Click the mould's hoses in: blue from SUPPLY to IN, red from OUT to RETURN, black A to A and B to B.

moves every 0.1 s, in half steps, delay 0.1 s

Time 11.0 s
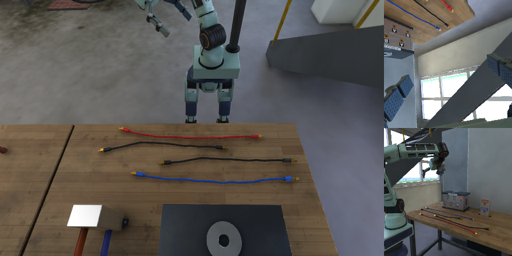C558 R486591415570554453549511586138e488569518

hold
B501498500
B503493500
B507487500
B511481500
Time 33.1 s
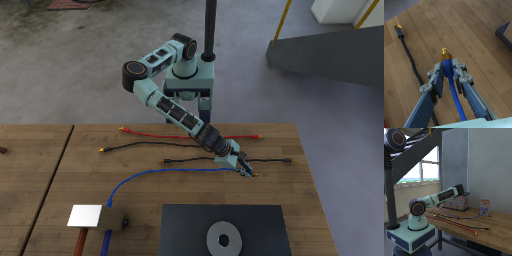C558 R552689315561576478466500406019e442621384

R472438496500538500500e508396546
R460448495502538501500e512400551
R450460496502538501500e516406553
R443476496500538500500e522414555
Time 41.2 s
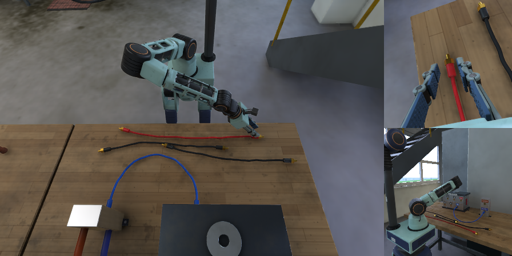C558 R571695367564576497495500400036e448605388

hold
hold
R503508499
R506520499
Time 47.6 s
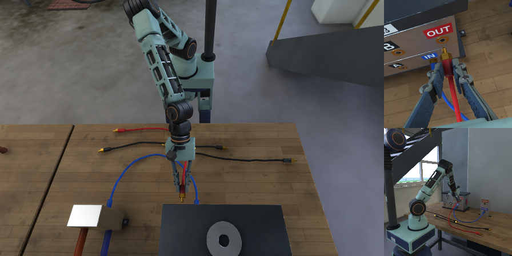C558 R486669294499579438400500502019e457575410

R500498481502500501500
R499500480
R500498478498500499500
R500498478
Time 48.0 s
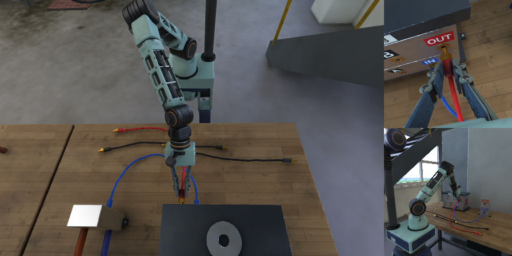C558 R486669290499579439400500502019e457577407

R501498477497500501500
R499496468494500501500
R498496463493498500500
R498494463491496499500e494516487
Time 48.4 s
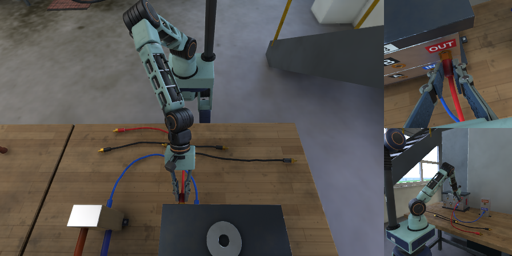C558 R486669287499579439400500502019e457579404

R500494460490502501500e503510488
R501494465490506501500e517502489
R501494477493502500500
R499496487498498499500
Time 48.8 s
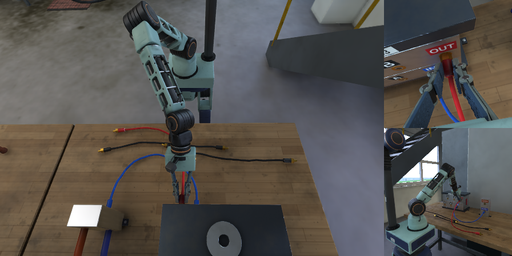C558 R486669286498579438400500503019e457581403

R499498497500498500500
R499500504501500498500
R498502506
hold
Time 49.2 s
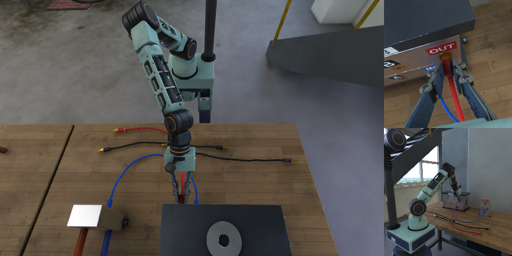C558 R486669286499579439400500502019e456580404

R499502504502500501500
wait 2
R501500503502500501517
R500500500500500500500
hold
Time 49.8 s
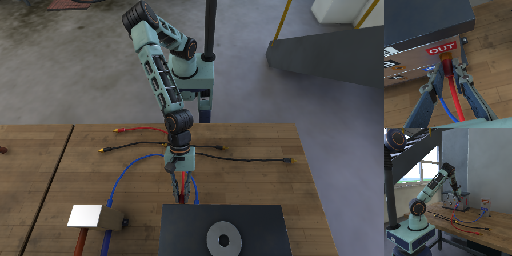C558 R486669286499579439400500502019e456580404

R497498501
R498488506
R498474513
R496452531
